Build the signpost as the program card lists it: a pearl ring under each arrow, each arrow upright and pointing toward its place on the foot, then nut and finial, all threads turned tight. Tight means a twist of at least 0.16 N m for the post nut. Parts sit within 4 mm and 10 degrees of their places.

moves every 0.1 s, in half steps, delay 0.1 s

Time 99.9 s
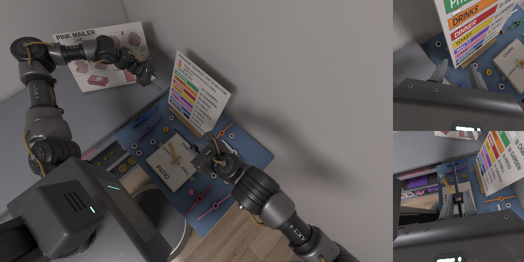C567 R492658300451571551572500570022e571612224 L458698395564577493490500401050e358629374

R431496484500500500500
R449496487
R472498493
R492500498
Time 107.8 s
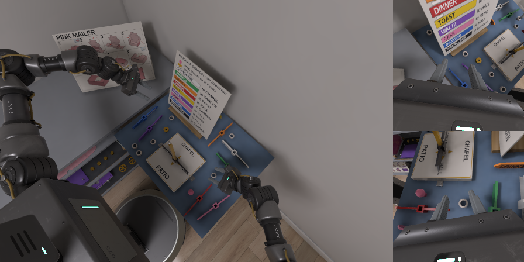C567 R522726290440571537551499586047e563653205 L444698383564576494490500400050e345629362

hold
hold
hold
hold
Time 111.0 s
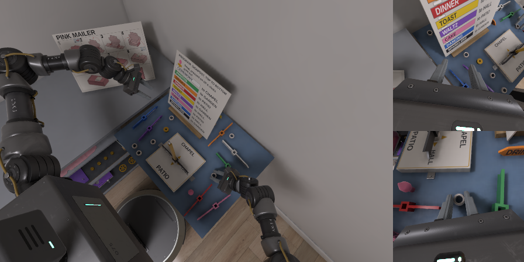C567 R523737290439571536551500586027e562659207 L445698383564577494490500401050e345629362

R500498500
R500482500
R498464500
R496450500
R490446501
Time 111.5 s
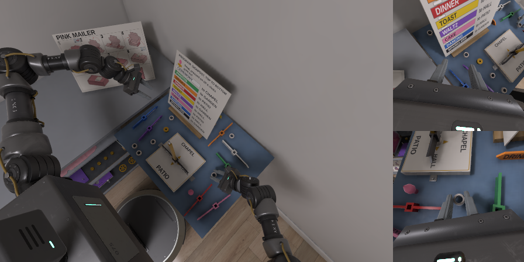C567 R522731290439571537551500586027e563656206 L445698383564577493490500401050e345629362

R480438505
R465426510
R453414514
R447408515
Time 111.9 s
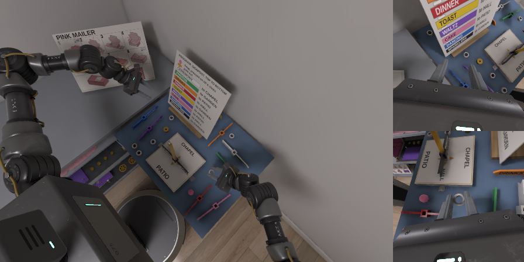C567 R516717292439571537551500586027e564649206 L445698383564577493490500401050e345629362

R443402515
R443402515
R445404515
R445404515
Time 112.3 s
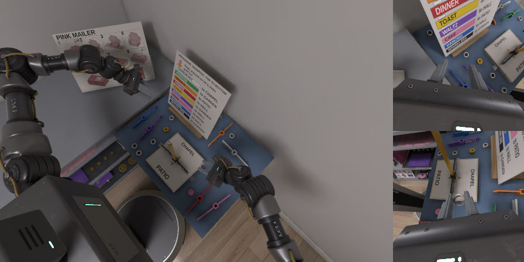C567 R504697295440571537551500586027e563640209 L445698383564577493490500401050e345629362

R445404515
R443402515e486440529
R443404515e484436529
R445402517
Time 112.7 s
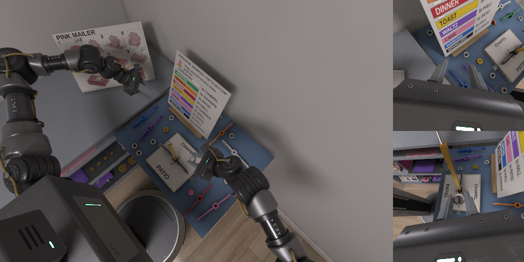C567 R493677298439571537551500586027e561628215 L445698383564577493490500401050e345629362

R449410513
R453418514
R463436510
R474454507
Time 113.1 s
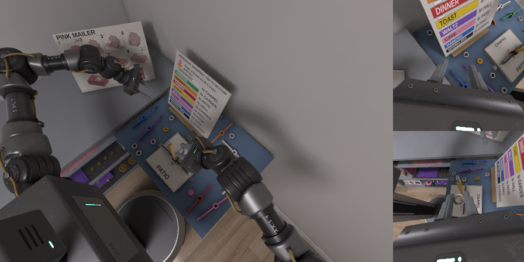C567 R483660301439571536551500586027e557617220 L445698383564577493490500401050e345629362

R488478503
R496492502
hold
hold
R487500511
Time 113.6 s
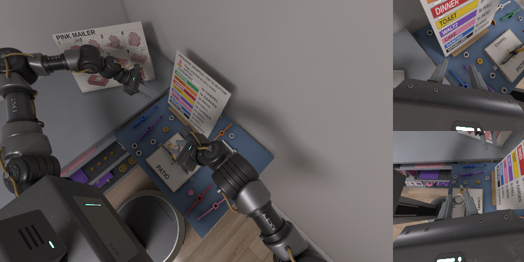C567 R482657301439571536551500586027e556616221 L445698383564577493490500401050e345629362

R473500525
R464502534
R466504534500502500500
R479512523
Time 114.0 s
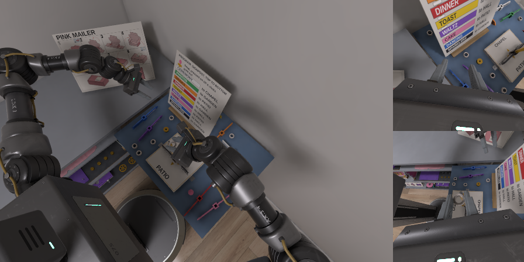C567 R476658306439571536551500586027e552616229 L445698383564577494490500401050e345629362

R491520510
R500526500
R500528498
R500524500
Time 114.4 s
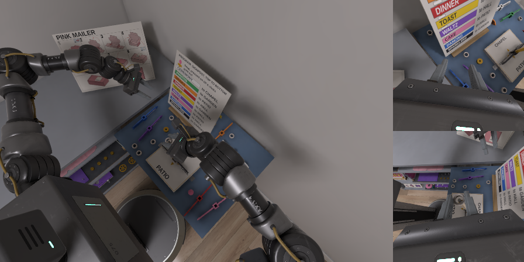C567 R474662308439571537552500586027e551619230 L445698383564577494490500401050e345629362

R500518500
R500514500
R500514500
R500514500
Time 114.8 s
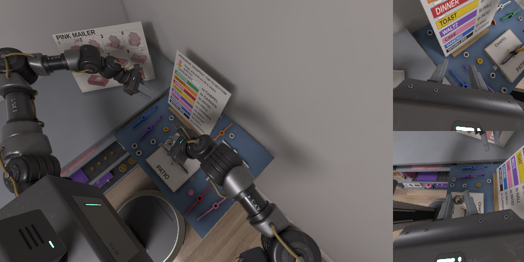C567 R474666309439571537552500586027e552621231 L445698383564577493490500401050e345629362

R500514500
R500522500
R500532498
R500550498
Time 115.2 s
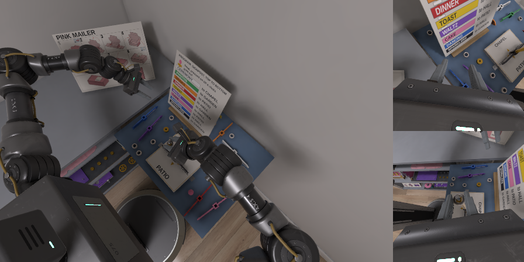C567 R474670309439571537552500586027e552624231 L445698383564577494490500401050e345629362

R500564500
R500574500
R500578500
R500580500e504544502
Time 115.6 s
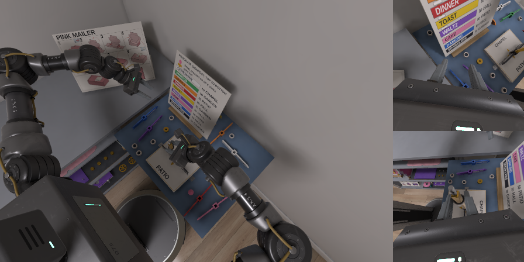C567 R474683309439571537552500586027e553634232 L445698383564577493490500401050e345629362

R500578500e500548504
R500580500e498554500
R502576500e498550500
R500580500
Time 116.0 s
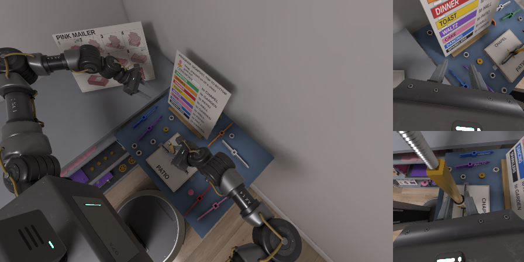C567 R474699309439570537552500586026e553644233 L445698383564577494490500401050e345630362

R500578500
R500578500
R502574500
R500562500
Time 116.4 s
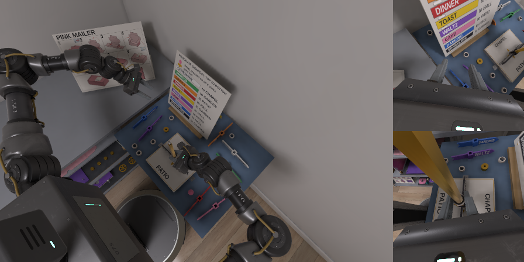C567 R474716309439571537552500586026e551655233 L445698383564577494490500401050e345630362

R500546500
R500532500
R500522500
hold
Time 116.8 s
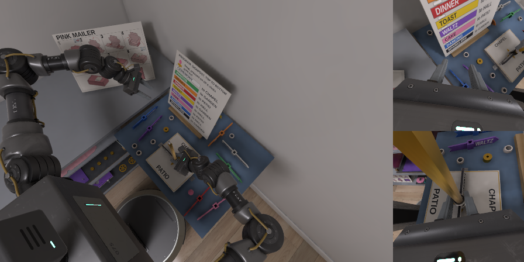C567 R474725309439570537552500586026e550660233 L445698383564577494490500401050e345630362

R502504500500500500518
hold
hold
hold
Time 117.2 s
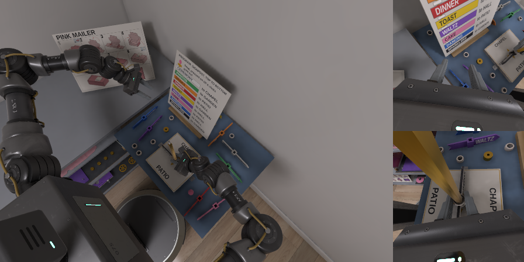C567 R475726309439570537552500586041e550660233 L445698383564577494490500401050e345630362

hold
hold
R510486493 L496508496500492500500
R523472485 L492516492500484498500
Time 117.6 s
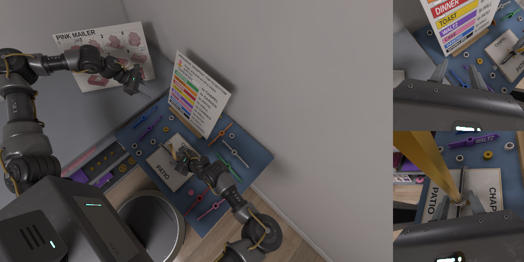C567 R475725308439571537552500586044e550660232 L445699383564577495492500400050e345630362

R533464478 L487526485500474498500
R535466474 L483532483500468496497
R546470470 L481536481500464496500
R558472467 L479540481500462496500
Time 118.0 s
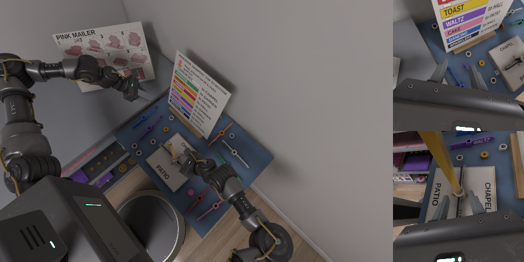C567 R483718303440571537552500585044e556654225 L442705380565575508513500401047e339635359

R574474458 L477540479500460496500
R589474451 L477540479502460496500
R595474447 L477540479502460496500
R593476447e526464427 L477540481502460496500
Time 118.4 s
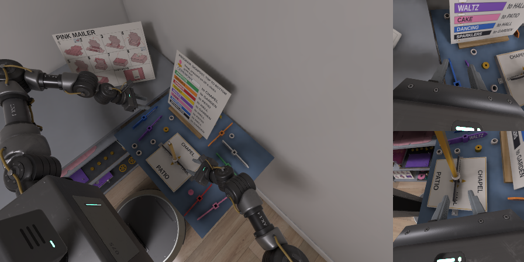C567 R500713294439570537552500586044e563649211 L437713376562573527540500408047e335639358

R595476449 L477542481502460498500
R593476449 L477540481502462498500
R595476447 L477540481502462496500e518526509
R593474449 L479534483502466496500e518526509
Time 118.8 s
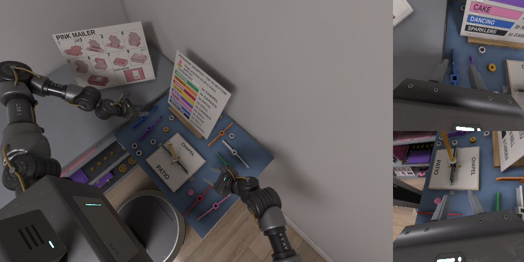C567 R519708284439570537552500585044e566642196 L433722372554572545564500423047e338642359

R587474453 L483528485502474498500e522520509
R576478458 L488520491502482500500e518516509
R562484465 L494510496500490500500
R543490476
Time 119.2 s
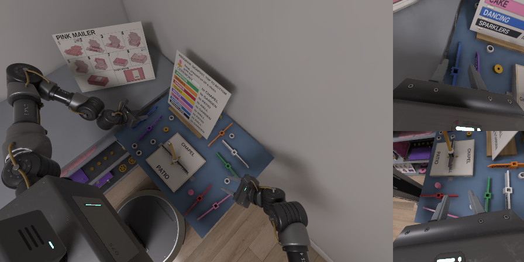C567 R535703275439570537552500585044e567637187 L430726370547571552574500433047e342646360

R523494487
hold
R500500500
hold
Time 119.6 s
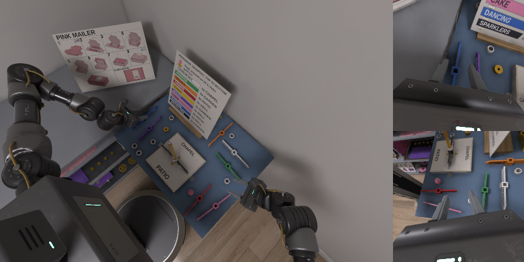C567 R538702273439570537552500586044e567636186 L430726370547571552574500433047e342646360

hold
L500514500
L498530500
L498540500e500532496
L500538500
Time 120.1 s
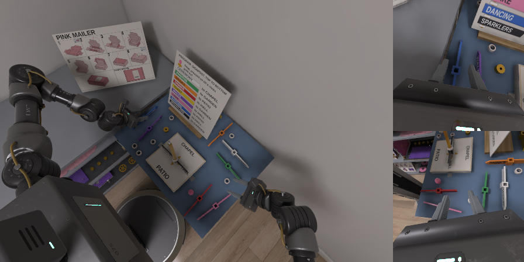C567 R538702273439570537552500586044e567636186 L430730370547571552574500433047e342649360

L500536500
L500530500
L500518500
hold
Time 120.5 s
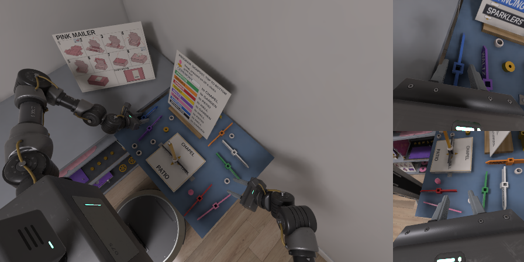C567 R538702273439571537552500586044e567636186 L430737370547571552574500433047e343654360

L500500500
L500500498500500500460
L500500498500500500460
L500500500500500500460
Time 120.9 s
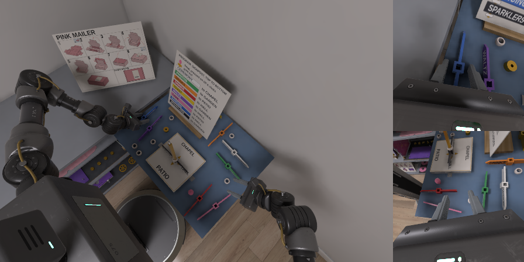C567 R538702273439571537552500586044e567636186 L430737370547571552574500433036e343654360

L500500500500500500464
hold
hold
L500496500
L500480500
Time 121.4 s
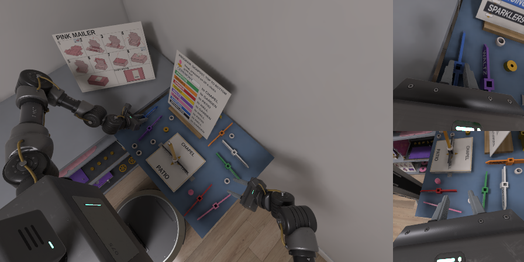C567 R538702273439571537552500586044e567636186 L430737370547571552574500433022e343654360

L500462500
L506450496500504500500
L512444493500510500500
L527440485500520500500
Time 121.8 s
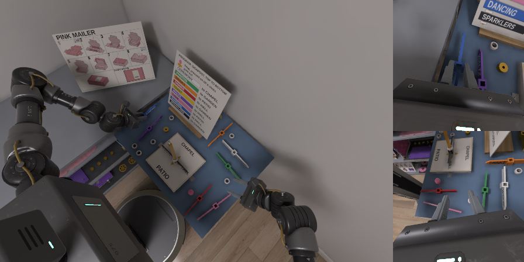C567 R538702273439570537552500586044e567636186 L431728369549571551572500431022e341649360

L537436478500528500500
L546432470500536500500
L546428466500538500500
L546424466500540500500
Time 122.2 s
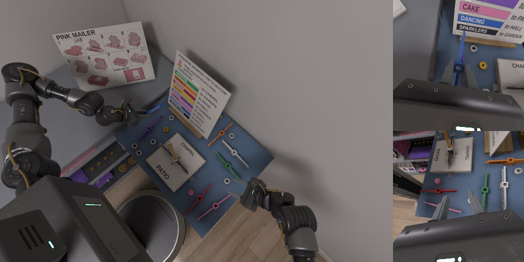C567 R538702273439570537552500586044e567636186 L440714364559571538554500416022e341643360

L546418466500540500500e512458505
L542418466500540500500
L540416464500540500500
L536414462500542500500
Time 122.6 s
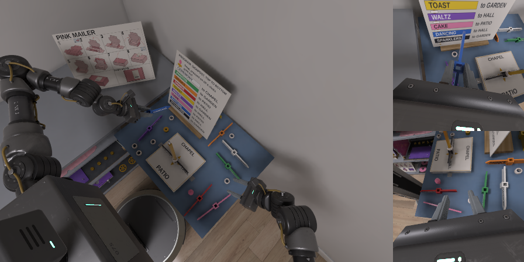C567 R538702273439570537552500586044e567636186 L448698357568571520528500404022e342635361

L532412462500542500500
L528414461500540500500
L526414459500540500500
L522418459500540500500e518458501
